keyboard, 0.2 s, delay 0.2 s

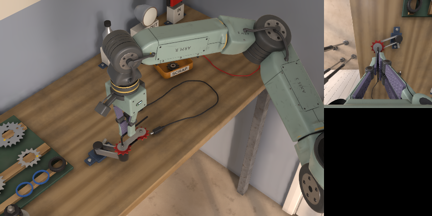R -83 815 705, 0 100 0, -73 0 68, 3. Camera 940, 0 72 69, 100 0 0

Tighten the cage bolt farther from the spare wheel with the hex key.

> d2 s3 e8 x3
